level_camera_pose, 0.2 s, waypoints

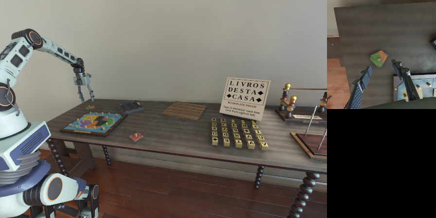R -634 402 1153, 0 100 0, 100 0 -5, 70. Base. Camera 488, -3 42 91, 100 7 0
R341600538500600500600500495070 B500500500

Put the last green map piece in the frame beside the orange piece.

R340601541500600501600500496070
